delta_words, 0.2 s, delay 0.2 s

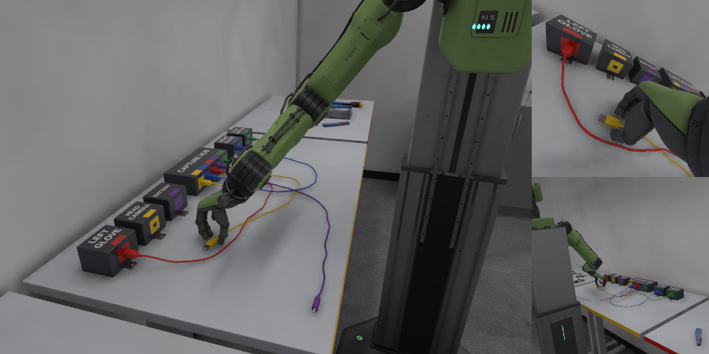R -129 498 755, -3 100 -2, -78 -1 63, 29, tips 15 25 124, 24 68 125, 6 69 125, -10 41 66. Base. Camera 517, 0 41 91, 100 1 0

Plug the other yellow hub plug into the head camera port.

R down 6 tipright 1 close 3t500503500i500497500m500497500r500500500 B500500500
